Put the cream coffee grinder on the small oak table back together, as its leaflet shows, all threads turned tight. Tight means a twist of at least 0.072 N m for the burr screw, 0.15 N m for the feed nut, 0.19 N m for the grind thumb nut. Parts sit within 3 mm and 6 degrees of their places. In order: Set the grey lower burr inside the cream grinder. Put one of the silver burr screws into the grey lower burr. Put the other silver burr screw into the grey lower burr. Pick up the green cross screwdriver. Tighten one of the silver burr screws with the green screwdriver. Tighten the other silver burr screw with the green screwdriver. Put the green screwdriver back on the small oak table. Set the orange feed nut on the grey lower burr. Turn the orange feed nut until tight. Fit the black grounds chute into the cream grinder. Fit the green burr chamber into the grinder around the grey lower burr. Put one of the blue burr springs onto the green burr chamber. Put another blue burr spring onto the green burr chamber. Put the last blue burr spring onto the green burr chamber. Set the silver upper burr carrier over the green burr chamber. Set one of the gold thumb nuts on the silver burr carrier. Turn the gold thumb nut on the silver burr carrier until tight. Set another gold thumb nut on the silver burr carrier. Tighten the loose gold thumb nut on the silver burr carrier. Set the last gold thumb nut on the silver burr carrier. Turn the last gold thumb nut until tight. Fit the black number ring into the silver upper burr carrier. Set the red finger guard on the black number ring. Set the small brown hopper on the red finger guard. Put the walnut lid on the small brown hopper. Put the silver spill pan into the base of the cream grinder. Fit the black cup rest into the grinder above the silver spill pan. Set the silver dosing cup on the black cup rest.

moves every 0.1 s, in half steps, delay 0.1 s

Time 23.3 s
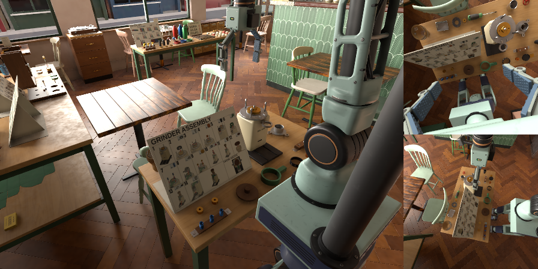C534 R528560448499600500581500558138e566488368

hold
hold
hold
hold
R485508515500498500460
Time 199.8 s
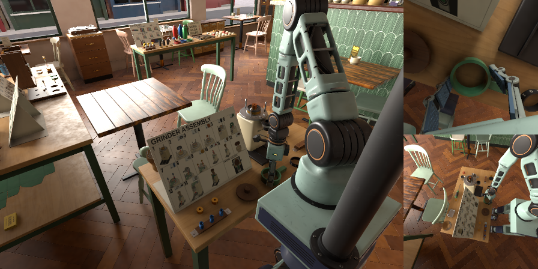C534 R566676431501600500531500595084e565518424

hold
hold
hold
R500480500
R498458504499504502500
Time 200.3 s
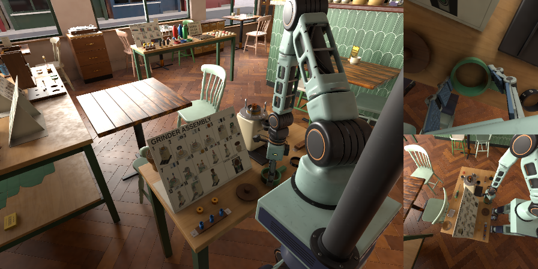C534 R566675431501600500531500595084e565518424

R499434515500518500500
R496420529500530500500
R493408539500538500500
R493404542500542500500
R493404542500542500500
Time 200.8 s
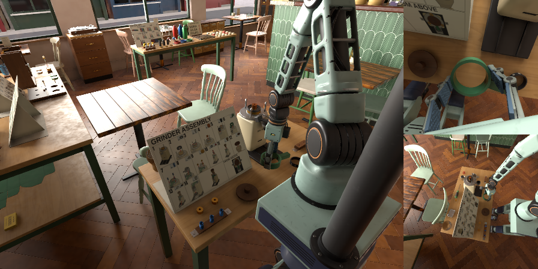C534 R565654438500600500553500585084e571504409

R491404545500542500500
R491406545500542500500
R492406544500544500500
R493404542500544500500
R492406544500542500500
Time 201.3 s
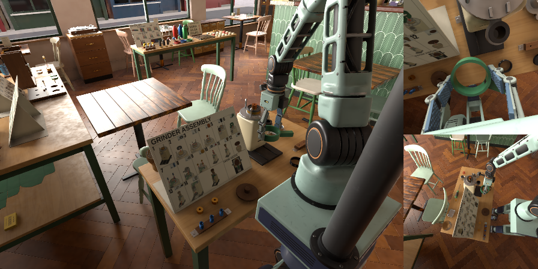C534 R562628449500600500583500556084e571494392

R491408550500544500500
R492414557501546498500
R490436574501550498500
R486462590500554500500e495522556
R483496600500552500500e492534578
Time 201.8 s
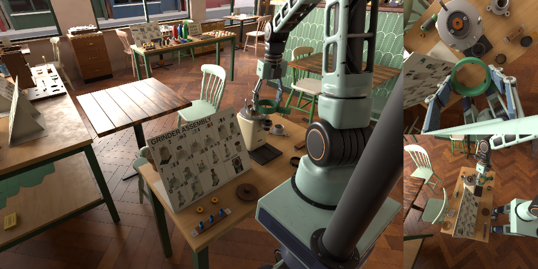C534 R559605466500600500599500513084e569493388

R483522600503546499500e487544584
R483534595503542499500
R487538584503538499500
R490542556503524499500
R496540525503510499500
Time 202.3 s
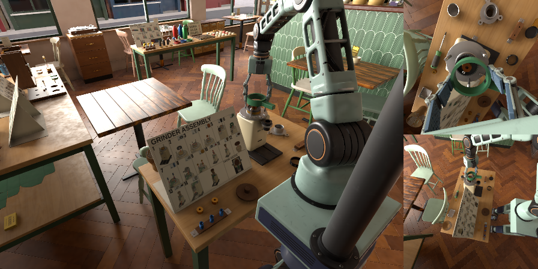C534 R555612491500600499596500472084e565505411

R499522506
R500506500502500501500
hold
hold
R500500500
R499502502500494500500
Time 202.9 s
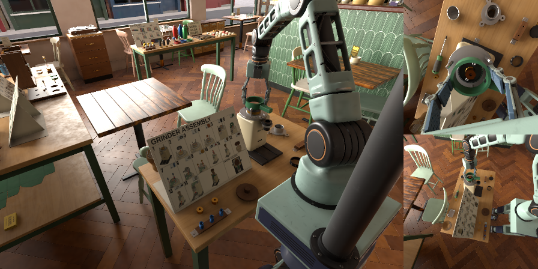C534 R554617493500600500595500470084e564508414

R499506502498490499500
R500508500498492499500
R500508500
R500508500
R500510500
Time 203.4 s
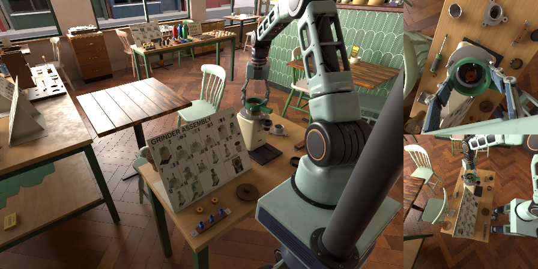C534 R554618493500600499597500475084e564509415

R500510500
R500508500
R501508498
R501510498
R500510500
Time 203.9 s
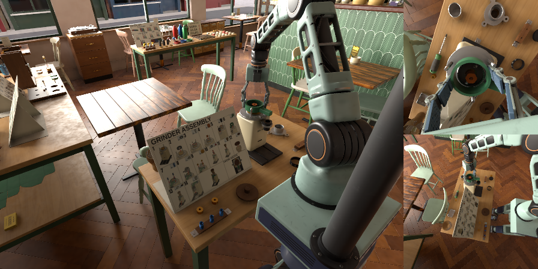C534 R554621493500600499597500475084e564510416

R500508500
R500508500
R500510500
R500510500
R500508500
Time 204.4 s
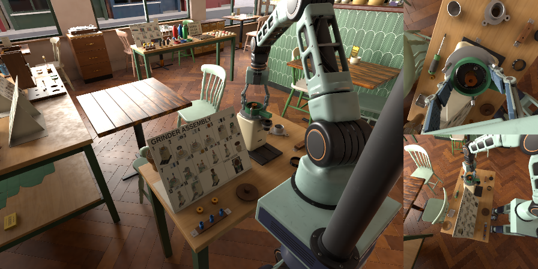C534 R554624493500600499597500475084e564511418

R500508500
R500498500
hold
hold
hold
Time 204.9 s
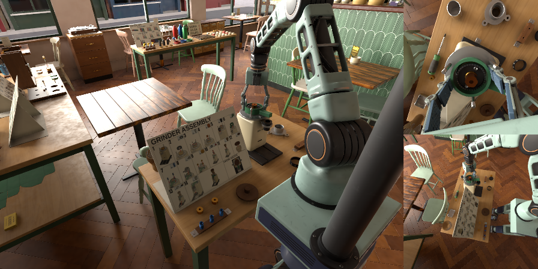C534 R554625493500600499597500475083e564511418

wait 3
R500502500
R500506500
R500508500
R500510500
R500500500500500500500
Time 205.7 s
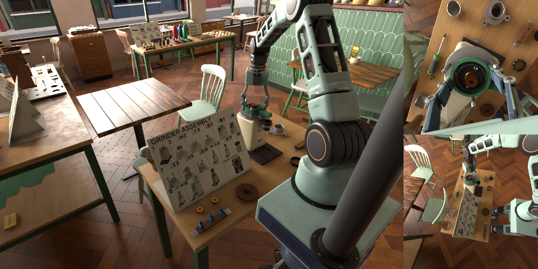C534 R554625493501600499597499475083e564512418

hold
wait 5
R500502500
R500504500501500503500
hold
hold
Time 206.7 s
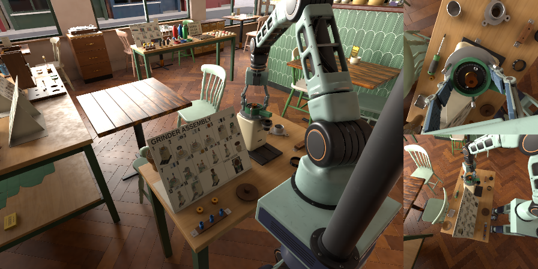C534 R554625493500600500597500475083e564511418

R498506499500500500500
R500506500
hold
R502504501
hold
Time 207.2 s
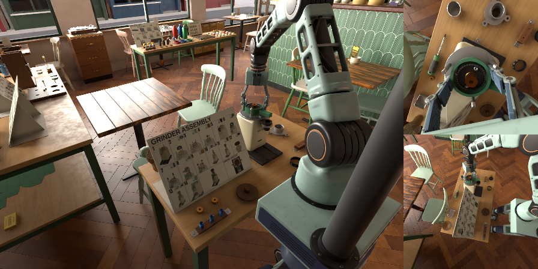C534 R554625493500600500597499475083e564511418

R501506498
hold
R501504498
R499504497
R498506499
hold
R497504501
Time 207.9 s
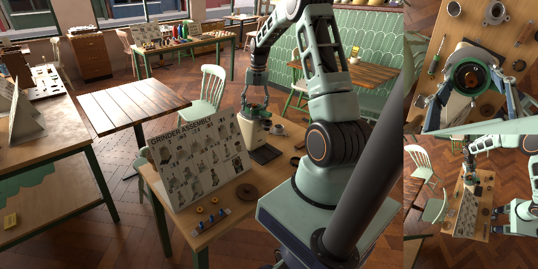C534 R554625493501600500597499475083e564511418

hold
R498506504
hold
R501506503
R503504504
R504504502
R505506498
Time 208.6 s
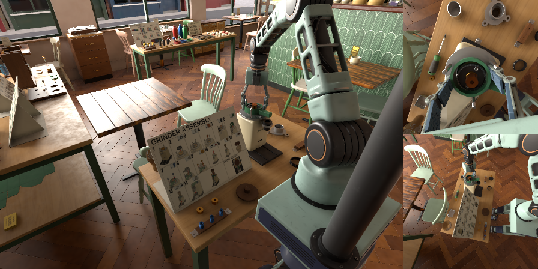C534 R554625494500600499597500475083e564512418

hold
R506506497
R506504497
R506506494
R502506492
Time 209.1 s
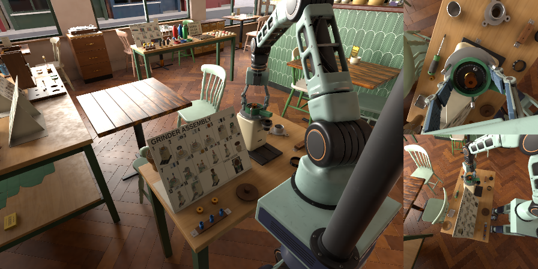C534 R555625493500600500597500475083e564511418

hold
R500506491
R499506490
R497506489
hold
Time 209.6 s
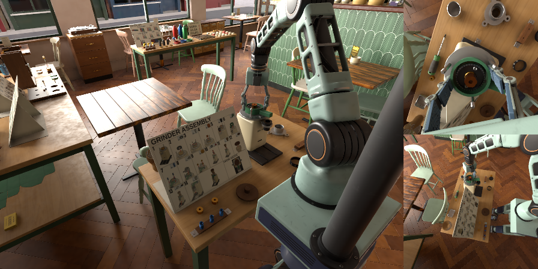C534 R554625493500600500597500475083e564511417

R495506493
R494506494
R492506493
R491506495
R489506499
R488506501
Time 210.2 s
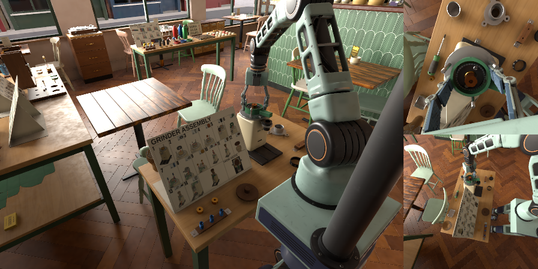C534 R554625493501600500597499475083e563511417

hold
R490506501
R491506504
R492506507
R495506504
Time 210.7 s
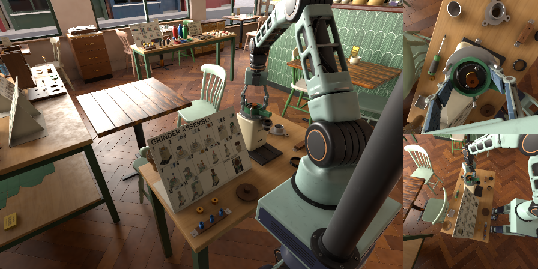C534 R554625494501600500597499475083e563512418

R497504501
R502506501
R504506502
R506506501
R507506499
R510506499
R513506498
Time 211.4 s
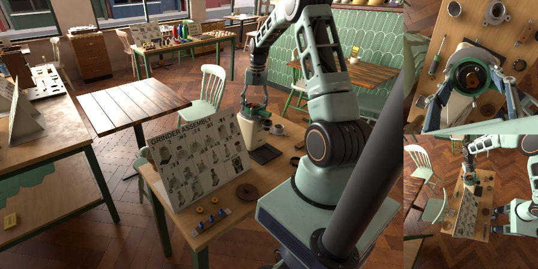C534 R554625494501600500597499475083e563512418

R508506498
R506506497
R507506495
R507506492
R505506491
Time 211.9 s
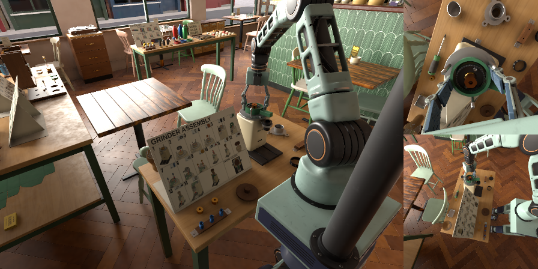C534 R555625493500600500597500475083e564511418

hold
R502506488
R500506487
R499506488
R500506491
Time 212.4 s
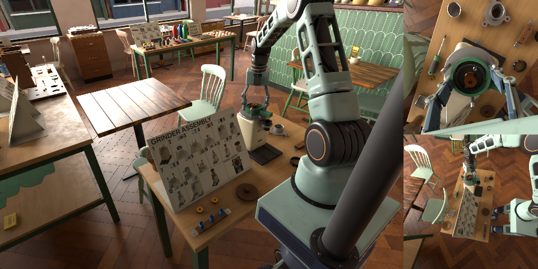C534 R554625493500600501597500475083e564510417

R500508496
R499508497
R498506499497502501500
R500506500
R499506497
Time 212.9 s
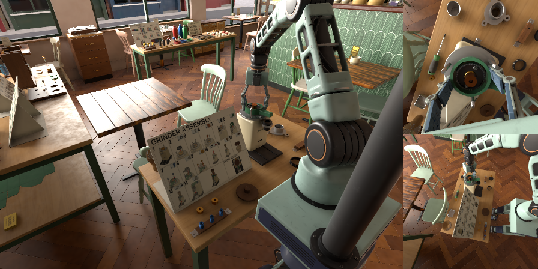C534 R554625493501600500597499475083e564511417

hold
R499506497499498502500
hold
R500506500499498502500
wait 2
R497506501500500500500
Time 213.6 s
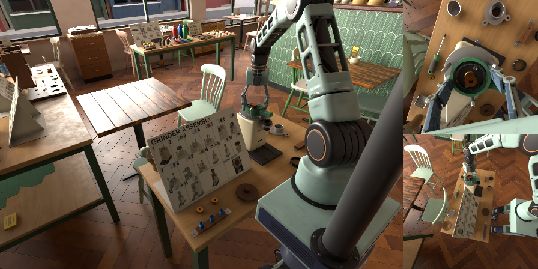C534 R554625493500600500597500476083e564511418

R497504501
R496504503
R495506504
R494506503
R495504504
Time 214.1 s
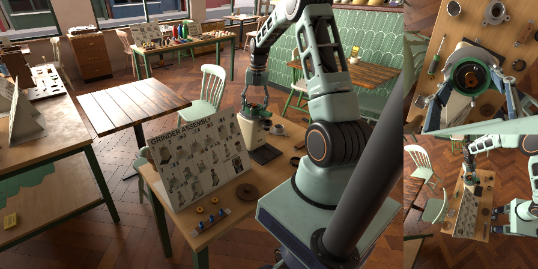C534 R554625493501600500597499475083e563511418

R497504505
R500504504
R501506503
R505506503
hold
R508506502
R511504501
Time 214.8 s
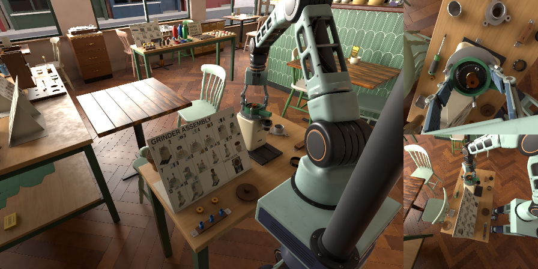C534 R554625494500600499597499475083e563512418

hold
R509506500
R508506502
R506506501
R504504502
R506506501
hold
R504504500
hold
R504506502
hold
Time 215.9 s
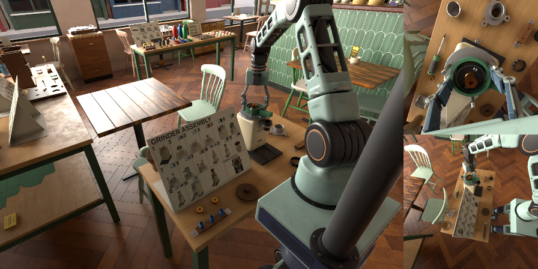C534 R555625493500600499597499475083e564512418

R503506499
R502504501
R504504502499502502500
R504506502499504502500
R502506501502502501500
R502506501502494501500
R502504501500492500500
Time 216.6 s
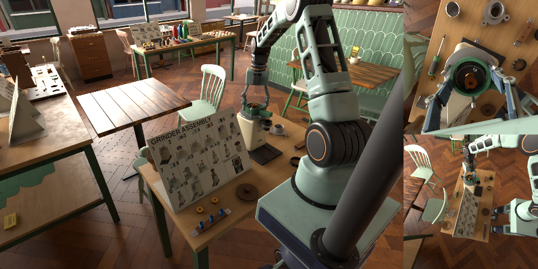C534 R555625494500600499596500474083e564512418

R502506501
hold
R504504502
hold
R502506501500500500500
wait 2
R500504500500502500500
R500504500500506500500
R497506501500504500500
